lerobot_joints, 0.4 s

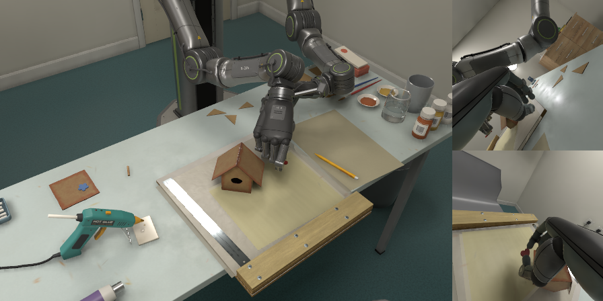R joints 46 10 74 -24 -89 53, 836 -332 820, 15 -9 -98, 64 -75 17, 9, tips 21 36 128, 21 72 130, 7 53 77, -12 50 68, -26 49 62. L joints 49 -12 48 76 -84 -104, 640 -208 791, 2 -70 -71, 42 65 -63, 8, tips 18 -45 148, 30 -71 150, 8 -71 151, -12 -49 75, -25 -47 68. Torso joints 641. Camera 1375 -867 1557, -61 42 -68, 57 82 0
{"right_j1.pos": 46.0, "right_j2.pos": 9.9, "right_j3.pos": 74.1, "right_j4.pos": -24.5, "right_j5.pos": -88.6, "right_j6.pos": 52.9, "right_grip.pos": 8, "right_thumb_x.pos": 20.8, "right_thumb_y.pos": 35.8, "right_thumb_z.pos": 128.2, "right_index_x.pos": 21.4, "right_index_y.pos": 72.1, "right_index_z.pos": 129.8, "right_middle_x.pos": 7.4, "right_middle_y.pos": 53.0, "right_middle_z.pos": 76.9, "right_ring_x.pos": -12.1, "right_ring_y.pos": 50.5, "right_ring_z.pos": 68.4, "right_little_x.pos": -25.8, "right_little_y.pos": 49.3, "right_little_z.pos": 61.9, "left_j1.pos": 48.8, "left_j2.pos": -11.6, "left_j3.pos": 47.8, "left_j4.pos": 76.2, "left_j5.pos": -83.6, "left_j6.pos": -103.7, "left_grip.pos": 7, "left_thumb_x.pos": 18.0, "left_thumb_y.pos": -44.8, "left_thumb_z.pos": 148.0, "left_index_x.pos": 29.9, "left_index_y.pos": -71.1, "left_index_z.pos": 150.4, "left_middle_x.pos": 7.8, "left_middle_y.pos": -70.6, "left_middle_z.pos": 150.6, "left_ring_x.pos": -12.1, "left_ring_y.pos": -48.6, "left_ring_z.pos": 75.1, "left_little_x.pos": -25.5, "left_little_y.pos": -47.3, "left_little_z.pos": 68.1, "t1.pos": 641.4}

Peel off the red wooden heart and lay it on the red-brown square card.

{"right_j1.pos": 31.2, "right_j2.pos": 12.6, "right_j3.pos": 102.4, "right_j4.pos": -27.8, "right_j5.pos": -83.5, "right_j6.pos": 50.2, "right_grip.pos": 0, "right_thumb_x.pos": 21.4, "right_thumb_y.pos": 41.1, "right_thumb_z.pos": 125.9, "right_index_x.pos": 22.2, "right_index_y.pos": 67.2, "right_index_z.pos": 127.6, "right_middle_x.pos": 7.4, "right_middle_y.pos": 53.0, "right_middle_z.pos": 76.8, "right_ring_x.pos": -12.4, "right_ring_y.pos": 50.7, "right_ring_z.pos": 68.4, "right_little_x.pos": -25.4, "right_little_y.pos": 49.3, "right_little_z.pos": 61.8, "left_j1.pos": 45.2, "left_j2.pos": -8.1, "left_j3.pos": 64.2, "left_j4.pos": 77.7, "left_j5.pos": -90.0, "left_j6.pos": -91.6, "left_grip.pos": 78, "left_thumb_x.pos": 18.0, "left_thumb_y.pos": -1.9, "left_thumb_z.pos": 148.2, "left_index_x.pos": 28.3, "left_index_y.pos": -109.5, "left_index_z.pos": 149.6, "left_middle_x.pos": 7.4, "left_middle_y.pos": -108.5, "left_middle_z.pos": 149.8, "left_ring_x.pos": -12.0, "left_ring_y.pos": -47.8, "left_ring_z.pos": 78.9, "left_little_x.pos": -25.5, "left_little_y.pos": -47.3, "left_little_z.pos": 70.6, "t1.pos": 641.4}
